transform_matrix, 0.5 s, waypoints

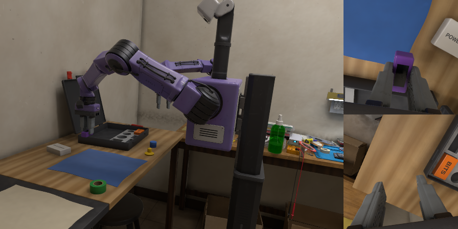R 371 -270 981, 0 -1 -100, 78 63 -1, 47. L 586 116 901, 0 1 -100, 100 10 0, 25. Base. Camera -71 1024 1226, 28 -94 -21, -95 -30 7
right matrix: -0.631 0.776 0.000 0.371 0.776 0.631 -0.008 -0.270 -0.006 -0.005 -1.000 0.981; gripper: 0.047
left matrix: -0.095 0.995 -0.001 0.586 0.995 0.095 0.007 0.116 0.007 -0.001 -1.000 0.901; gripper: 0.025
base: 0.000 0.000 0.000

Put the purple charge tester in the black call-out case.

right matrix: -0.631 0.776 0.000 0.370 0.776 0.631 -0.007 -0.269 -0.005 -0.004 -1.000 0.981
left matrix: -0.076 0.997 0.000 0.509 0.997 0.076 0.002 -0.079 0.002 0.001 -1.000 0.903; gripper: 0.000
